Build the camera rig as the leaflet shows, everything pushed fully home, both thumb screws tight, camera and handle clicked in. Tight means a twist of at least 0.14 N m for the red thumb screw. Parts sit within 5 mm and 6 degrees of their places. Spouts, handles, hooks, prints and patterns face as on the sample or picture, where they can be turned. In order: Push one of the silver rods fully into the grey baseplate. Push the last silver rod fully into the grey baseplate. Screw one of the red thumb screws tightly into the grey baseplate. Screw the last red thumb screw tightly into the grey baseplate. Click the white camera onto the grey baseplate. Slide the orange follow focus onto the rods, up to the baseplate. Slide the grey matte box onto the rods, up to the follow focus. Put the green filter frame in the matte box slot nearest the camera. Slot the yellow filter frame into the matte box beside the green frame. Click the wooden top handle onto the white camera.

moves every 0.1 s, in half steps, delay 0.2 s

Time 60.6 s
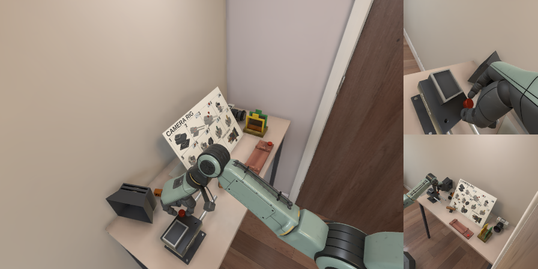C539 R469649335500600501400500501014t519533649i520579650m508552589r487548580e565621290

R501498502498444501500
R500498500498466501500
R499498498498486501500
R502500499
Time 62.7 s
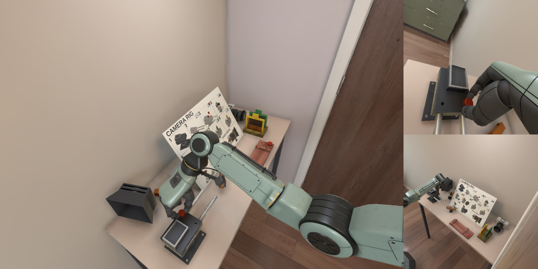C539 R469649335500600500412500453005t519538648i522573650m508552578r487550570e559609301

R500500500500554500500i505471488r500502498
R498498501500562500500i505472488m500501499
R499498503500564500500t511530489
R499498504502564499500i505474489
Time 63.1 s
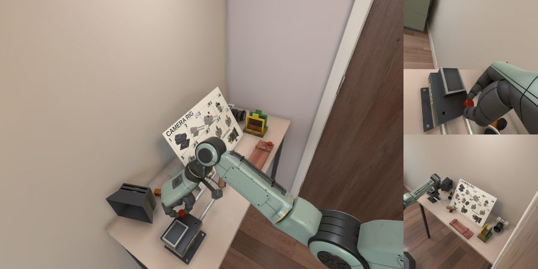C539 R469649334500600500401500486006t513538648i521572649m508553576r487551568e563616295

R499498504502562499500t516529490i505475490
R501498502502550499500
R502498499502534499500t517528490
R499498498502524499500t518526491i498477490
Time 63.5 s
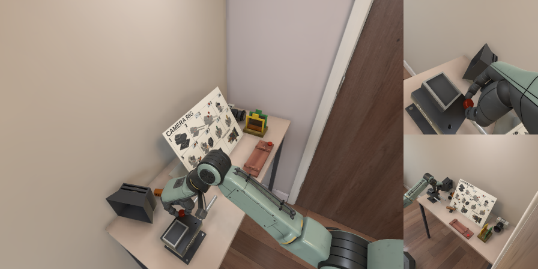C539 R469649335500600499405500533004t511539647i527570650m508554575r487552567e566623287

R500498500500520500500t519525491i497478490
R500498500500520500500t521524492i498479491
R502498499502522499500t522524492i500481492
R503498501501536497500i501482493
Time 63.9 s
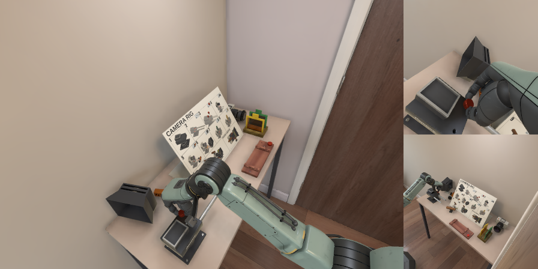C539 R468649335499600499413500549004t510539647i524571649m508554575r487552567e566624284

R502498499499552498500t521524492
R501498497500546500500
R500500500500494500500
hold
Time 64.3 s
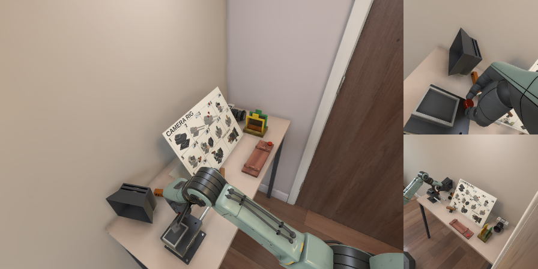C539 R468649335500600499431500572005t511539648i523571649m508554575r487552567e564624281

hold
hold
hold
Rt515522494i502484495
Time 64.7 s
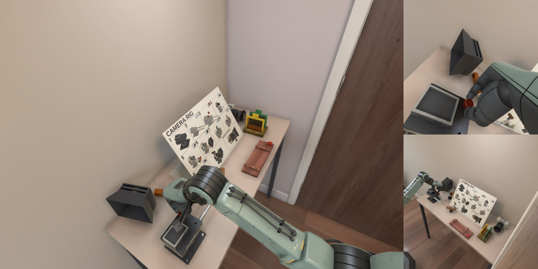C539 R468649335500600499426500567006t513538648i522572649m508554575r487552567e564624281

R500500500500500500500t507509498i500493498
R500498500t500499500i500500499
R500494500t500501500i500499500
R500478500t501500500i500499500
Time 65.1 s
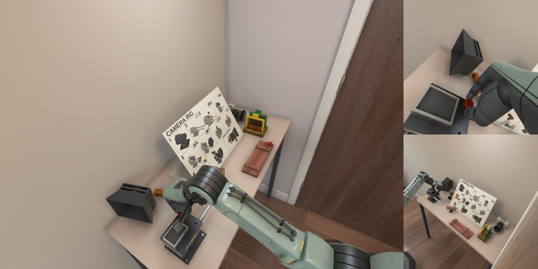C539 R468649335500600499425500566007t513537648i522572650m508554575r487552567e564624281

R503462501i500499500
R506464504500502500500t501499499i500501499
R510476509500504500500t503495500i499506500m500499505r500498504
R526486525500510500500t504496500r500497507
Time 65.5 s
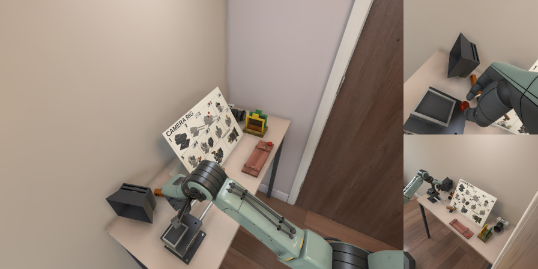C539 R469644335499600499426500567007t513537648i522572650m508554575r487552567e563623282

R544492540500516500500t505497501i499504501m500500507r500498509
R562496555499520498500i499502500m500500504r500499507
R572496566499522498500i499501500m500497506r500499505
R576498571500522500500t501501500m500498505
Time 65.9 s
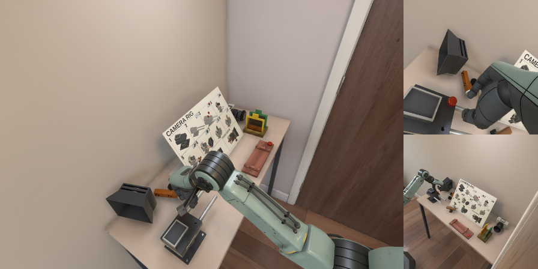C539 R476641342499600499432500574015t518532648i521579650m508553582r487549575e565623284

R576502573500520500500m500500506r500500502
R576502573499520498500m500501502
R578502572501520497500m499501502
R578504572502520499500
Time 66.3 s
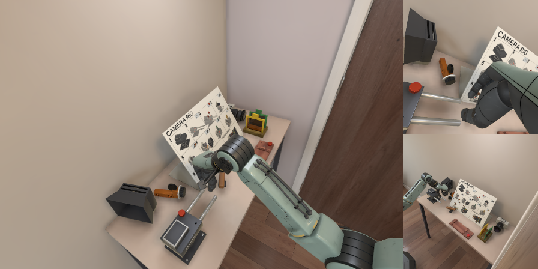C539 R493641358499600499445500584014t519533649i520579650m508552588r487548579e571626288

R578506572500520500500
R576506573499520498500
R576506571501522497500
R576506571502522499500
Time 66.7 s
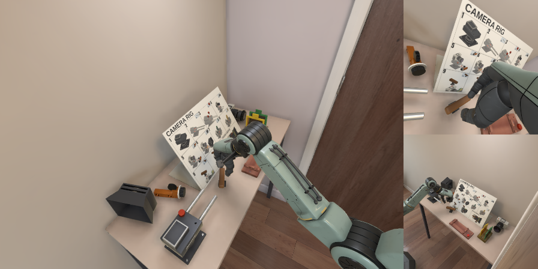C539 R511642375499600499459501591014t519533649i520580650m508552589r487549580e578627294

R576508571502522499500
R576508573502522499500
R576510573502522499500
R576510571502522499500
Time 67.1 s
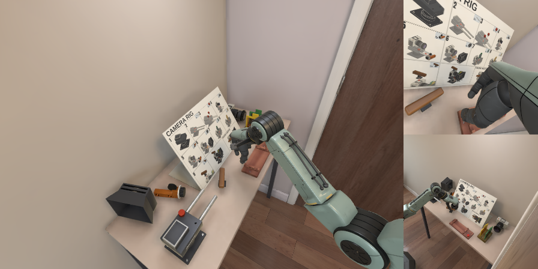C539 R528643391500600499475501597014t519533649i520580650m508552589r487549580e584626300

R576512571500524500500
R576514571500524500500
R576514571502526499500
R576518571501528497500
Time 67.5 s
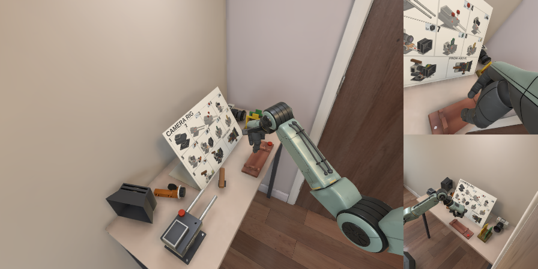C539 R545646407499600499493501600014t519533649i520580650m508552589r487549580e589623307

R573520570502528499500
R569524565502530499500
R561526559502530499500
R545524544504526499500
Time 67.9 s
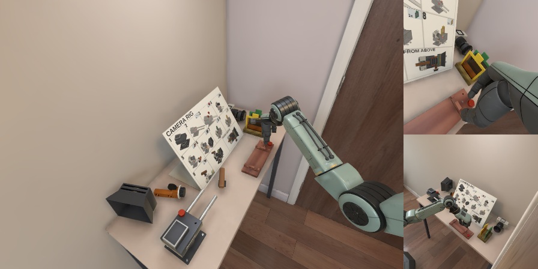C539 R562650423499600499515501599014t519533649i520580650m508552589r487549580e593618316

R526524527504518499500
R511526513502510499500
R503526503
R500516500
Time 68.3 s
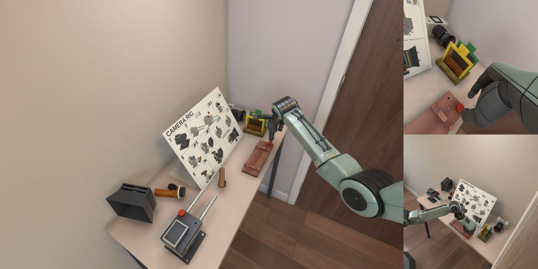C539 R571656432500600500531500595014t519533649i520580650m508552589r487549580e594613321

hold
R499500498
hold
hold
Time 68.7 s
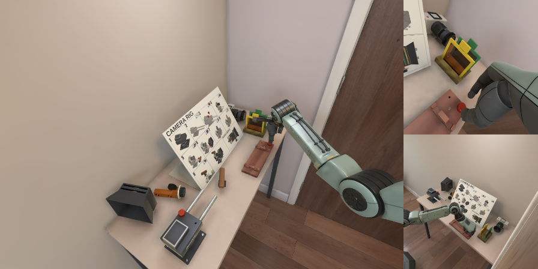C539 R571659432500600500532500595014t519533649i520580650m508552589r487549580e594613321

hold
R500514500
R500526500
R500532500
R500530500
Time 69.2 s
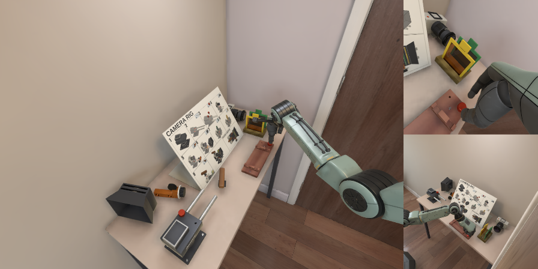C539 R571660432500600500532500595014t519533649i520580650m508552589r487549580e595614321

R500526500
R500518500
hold
R500502500
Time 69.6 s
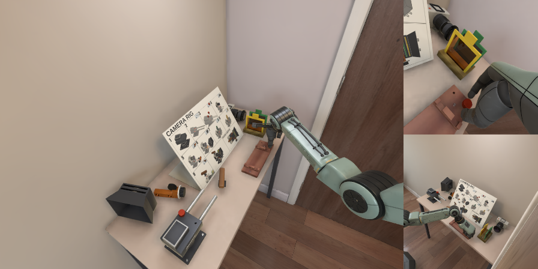C539 R571667432500600500532500595014t519533649i520580650m508552589r487549580e595614321

Rt500501500i500499500
Rt500505500i500495500
hold
Rt500504500i500495500
Rt501500500i500499500
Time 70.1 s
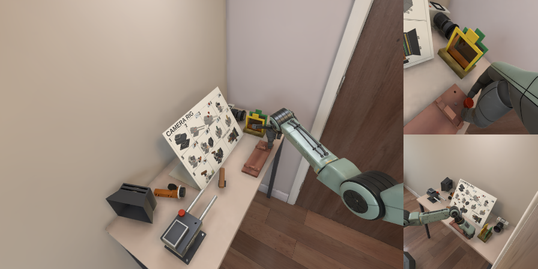C539 R571668432500600500532500595012t519534649i520578650m508552589r487549580e595614321

Rt501504499i501495499m500500499r500500499
Rt501509497i501491497m501500496r500500496
Rt501511497i502489496
Rm500500496r500500496
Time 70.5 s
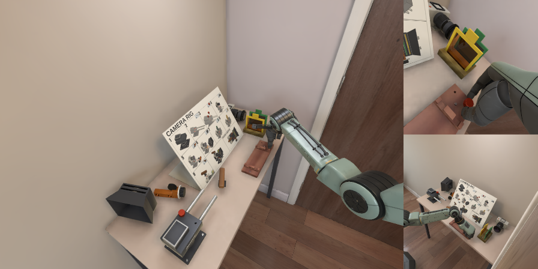C539 R571668432500600500532500595009t519536649i521576650m508552589r487549580e595614321

Ri502489497m500500496r500500497
Rt500511497m500500496r500500497
Rm500500496r500501497
hold
